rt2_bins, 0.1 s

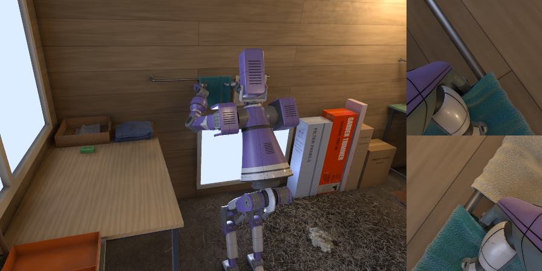R 781 -119 332, 73 68 -1, 68 -73 0, 26, tips 15 25 124, 21 67 125, 4 66 125, -12 66 121. L 788 76 332, 68 -73 0, -73 -68 0, 25, tips 15 -26 124, 21 -67 125, 4 -65 126, -13 -66 122. Base. Camera -1255 740 837, 87 -29 -40, -30 -95 2

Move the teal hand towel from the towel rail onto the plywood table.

0 128 128 128 128 128 128 206 128 129 128 128 127 128 128 127 128 128 127 128 128 128 128 128 128 128 210 128 127 128 128 129 128 128 129 128 128 129 128 128 128 128
